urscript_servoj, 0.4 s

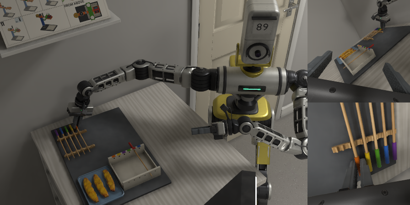R joints 97 111 -95 59 -95 68 -85, 166 -812 31, 20 -32 -93, 51 -78 37, 8. L joints 54 4 -69 112 -138 35 -25, 316 -245 166, 10 -99 -12, -77 -1 -64, 110. Torso joints 307. Base. Camera 1477 -255 1258, -77 -10 -63, -10 99 -4
servoj([1.6920, 1.9382, -1.6666, 1.0294, -1.6579, 1.1830, -1.4790]) # right
rq_move(236) # right
servoj([0.9373, 0.0636, -1.2097, 1.9509, -2.4080, 0.6061, -0.4288]) # left
rq_move(0) # left
set_torso([0.307])
set_base([0.000, 0.000, 0.0000])

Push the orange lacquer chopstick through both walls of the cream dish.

servoj([1.6729, 1.9306, -1.5289, 1.0736, -1.7117, 1.3546, -1.4406]) # right
rq_move(255) # right
servoj([0.9382, 0.0633, -1.2095, 1.9503, -2.4071, 0.6062, -0.4288]) # left
set_base([0.000, 0.000, 0.0005])
